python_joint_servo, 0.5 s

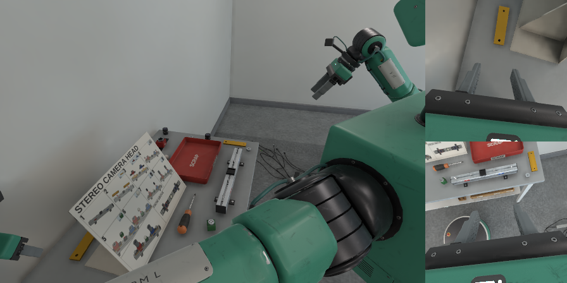R joints 58 56 -23 132 -91 99 19, 474 -242 426, 41 39 -83, 70 -71 1, 60. L joints 33 90 -46 73 -62 64 -64, 502 720 187, 34 -28 -90, -63 -78 0, 52. Torso joints 748. Base. Camera -52 494 744, 73 -42 -54, -50 -86 -1
right.servo_j([1.015, 0.978, -0.395, 2.296, -1.582, 1.732, 0.333])
right.gripper.move(0.060)
left.servo_j([0.573, 1.575, -0.801, 1.281, -1.083, 1.123, -1.123])
left.gripper.move(0.052)
torso.move(0.748)
base.move(0.000, 0.000, 0.000)

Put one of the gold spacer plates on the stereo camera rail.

right.servo_j([1.015, 0.979, -0.394, 2.297, -1.581, 1.732, 0.334])
left.servo_j([0.580, 1.451, -0.798, 1.273, -1.205, 1.073, -1.047])
base.move(0.000, 0.000, 0.001)
